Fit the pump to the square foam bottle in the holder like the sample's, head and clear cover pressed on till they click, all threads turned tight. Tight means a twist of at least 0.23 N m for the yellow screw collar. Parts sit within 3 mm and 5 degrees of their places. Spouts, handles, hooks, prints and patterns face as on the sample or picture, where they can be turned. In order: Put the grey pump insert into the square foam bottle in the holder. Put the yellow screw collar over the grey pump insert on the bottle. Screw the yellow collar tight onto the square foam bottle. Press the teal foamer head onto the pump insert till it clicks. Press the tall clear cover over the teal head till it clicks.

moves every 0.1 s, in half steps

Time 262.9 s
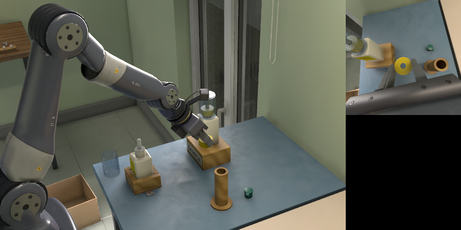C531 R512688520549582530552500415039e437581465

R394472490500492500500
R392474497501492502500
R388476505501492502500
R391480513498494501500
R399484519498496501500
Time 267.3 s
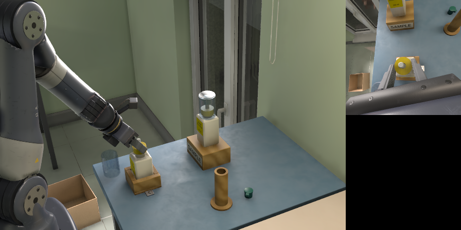C531 R466695525546582534560500420039e418576465

hold
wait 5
R500500497500500500515
hold
hold
R500498500
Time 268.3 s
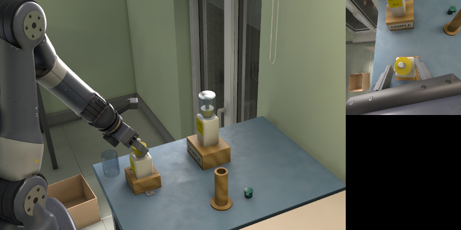C531 R466696525546582534560500420054e418576465

hold
R502500499496502505500
R502502496491502512500
R499502496489500516500
R499502498488500517500
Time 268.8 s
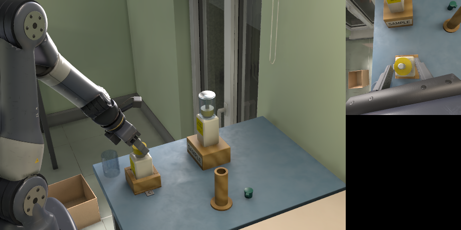C531 R467696525540587529559500419054e419576465

R499502498486500518500
R498504497486500518500
R498504497481500527500
R498504497472498539500
R496502498472498542500
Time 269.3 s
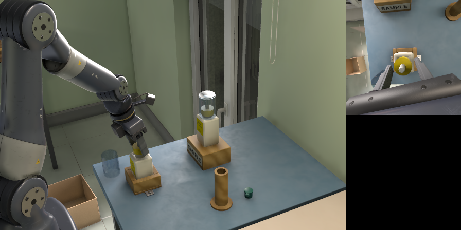C531 R466697525518597513559500419054e424578469

R496500498474500535500
R498500497483500523500
hold
hold
R499498498500500500500
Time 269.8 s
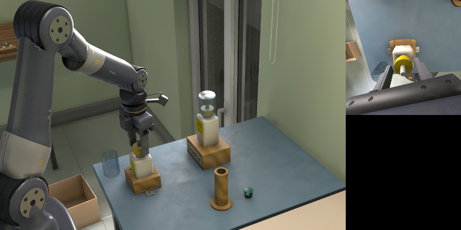C531 R466697525500600500559500419054e429581474

hold
R500498497500500500482
R500498497500502500500
R500498497500506500500
R502500499500534500500
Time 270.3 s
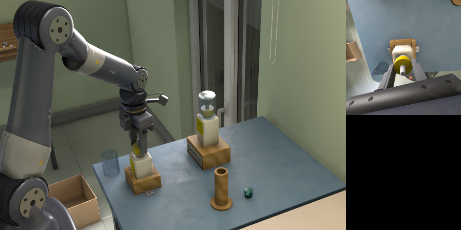C531 R466697525500600500558500418040e429581474

R502500499500576500500
R502500499499602498500
R500500497499608498500
R500500497499608498500
R500500497500608500500
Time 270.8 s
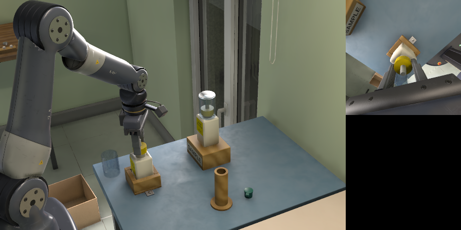C531 R466697525500600500474500403040e429581474

R500500497498608501500
R500500497498608501500
R500500497497608500500
R500500497497608500500
R500500497498610501500
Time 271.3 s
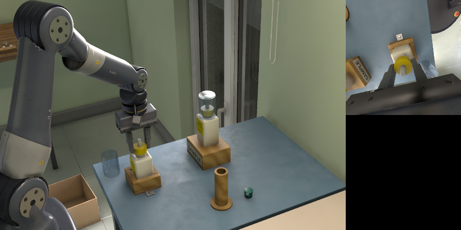C531 R466697525501600500404501470040e429581474

R499500496498610501500
R499500496498610501500
R498500497498610501500
R499500498500610503500
R499500498501608502500
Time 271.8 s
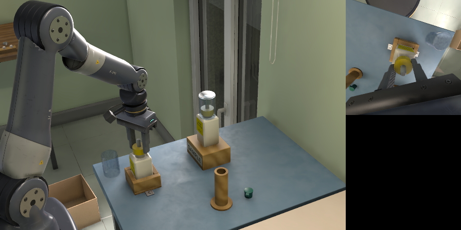C531 R466697525500600500425501566040e430582474

R499500498500610500500
R499500498500610500500
R499500498501610502500
R499500498501608502500
R499500498501610502500
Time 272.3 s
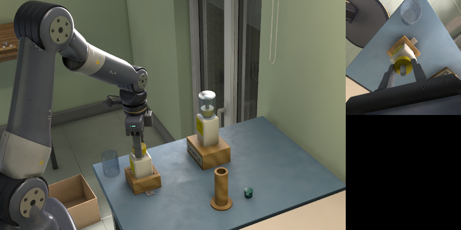C531 R466697525500600499517500599040e430582474

R500500500501608502500
R500500500500608500500
R500500500500608500500
R500500500502610499500
R502500499502610499500
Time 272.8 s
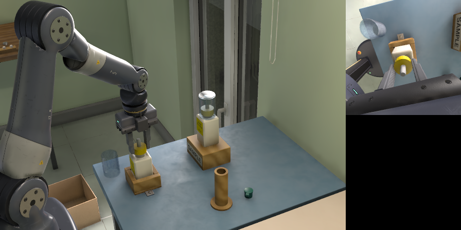C531 R466697525500600499593500538040e430582474

R502500499500610500500
R500500497500608500500
R499500498500580500500
R499500498500538500500
hold
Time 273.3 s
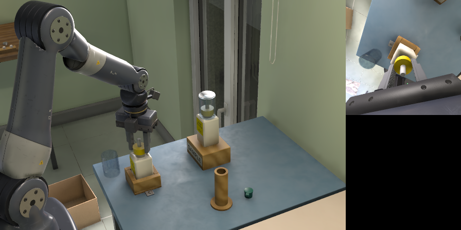C531 R466698525499600500592500462040e430582474

R502500499
R502500499500500500512
R502500499502498499500
R500500497502492499500
R499498498500466500500
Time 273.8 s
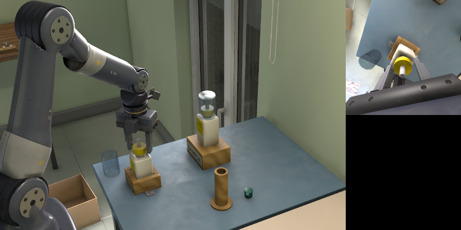C531 R466698525500600500593500464052e430582474

R499498498500428500500
R500498497500402500500
R500498497502394499500
R499500498502394499500
R499500498500394500500
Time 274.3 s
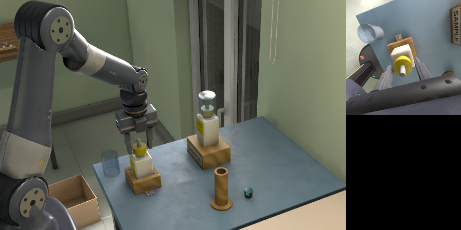C531 R466698525500600500589500546052e430582474

R500498497500394500500
R500498497501396502500
R500498497501394502500
R499500498500392500500
R499500498502394499500
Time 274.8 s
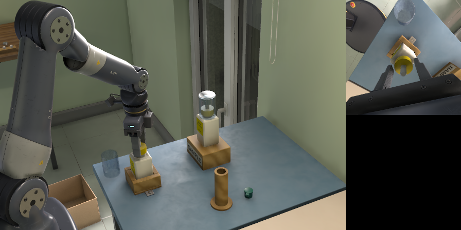C531 R466698525500600500510500599052e430582474

R499500498500394500500
R500498497500394500500
R502498499501394502500
R500498497501394502500
R500500497502394499500
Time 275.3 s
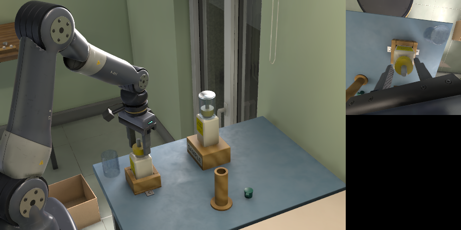C531 R466698525500600500422500563052e430582474

R499500498502394499500
R499498498500394500500
R499498498500394500500
R500498497500394500500
R500498497500394500500
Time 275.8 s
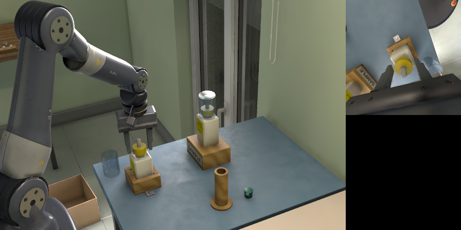C531 R466698525500600500405500469052e430582474

R502500499503394500500
R500500500503394500500
R499498498500394500500
R499498498500394500500
R500500497502394499485
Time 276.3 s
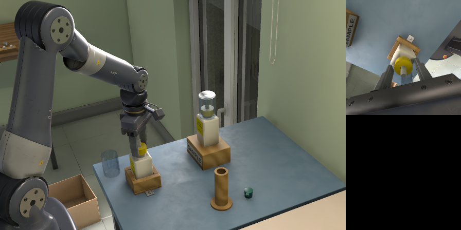C531 R466698525500600500475500403052e430582475

R500500497502424499500
R500498497500470500500
R500498497500526500500
R499498498500574500500
R499498498500600500500
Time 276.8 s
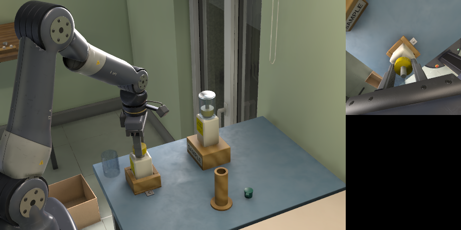C531 R466698525500600500482500402039e430582474

R500498500500606500500
R500500500500608500500
R500500497500608500500
R500498497500606500500
R500498497500606500500
